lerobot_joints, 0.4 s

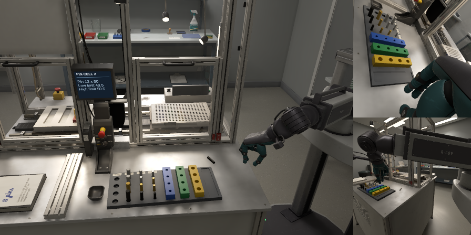R joints -16 100 20 -36 -91 75, 588 45 1082, 0 0 -100, 46 -89 0, 20, tips 16 30 122, 24 65 123, 6 65 123, -9 32 79, -18 33 70. Torso joints 697. Base. Camera 1218 652 1718, -41 -77 -49, -89 46 2
{"j1.pos": -16.0, "j2.pos": 99.8, "j3.pos": 19.7, "j4.pos": -36.2, "j5.pos": -91.1, "j6.pos": 75.1, "grip.pos": 21, "thumb_x.pos": 15.5, "thumb_y.pos": 30.3, "thumb_z.pos": 121.5, "index_x.pos": 23.6, "index_y.pos": 64.6, "index_z.pos": 123.2, "middle_x.pos": 6.2, "middle_y.pos": 65.0, "middle_z.pos": 122.6, "ring_x.pos": -9.0, "ring_y.pos": 31.6, "ring_z.pos": 78.7, "little_x.pos": -18.0, "little_y.pos": 32.7, "little_z.pos": 70.2, "t1.pos": 697.2, "forward.pos": 0.0, "left.pos": 0.0, "turn_left.pos": 0.0}

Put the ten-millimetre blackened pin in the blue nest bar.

{"j1.pos": -16.0, "j2.pos": 99.8, "j3.pos": 19.9, "j4.pos": -36.3, "j5.pos": -91.1, "j6.pos": 75.1, "grip.pos": 21, "thumb_x.pos": 15.4, "thumb_y.pos": 30.2, "thumb_z.pos": 121.5, "index_x.pos": 23.6, "index_y.pos": 64.5, "index_z.pos": 123.3, "middle_x.pos": 6.2, "middle_y.pos": 65.5, "middle_z.pos": 122.3, "ring_x.pos": -9.2, "ring_y.pos": 30.9, "ring_z.pos": 78.2, "little_x.pos": -17.6, "little_y.pos": 32.8, "little_z.pos": 70.6, "t1.pos": 697.2, "forward.pos": 48.5, "left.pos": 48.9, "turn_left.pos": -3.3}
